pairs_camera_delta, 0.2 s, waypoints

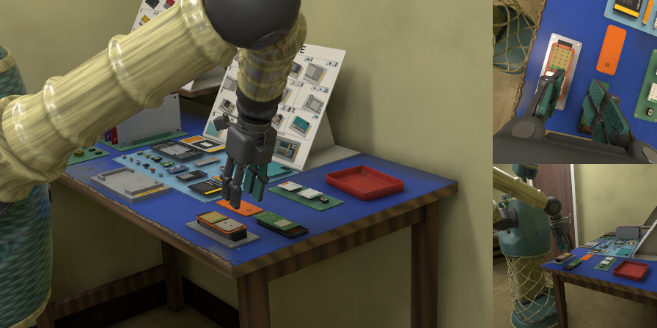R -8 53 1593, -14 81 56, 80 -24 55, 41. Base. Camera 645, -6 -95 -32

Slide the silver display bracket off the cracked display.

position x=-33 y=+9 z=-10 rotation rx=+5.6 ry=-1.9 rz=+4.4 | base forward=+0 left=+0 turn_left=+0.0
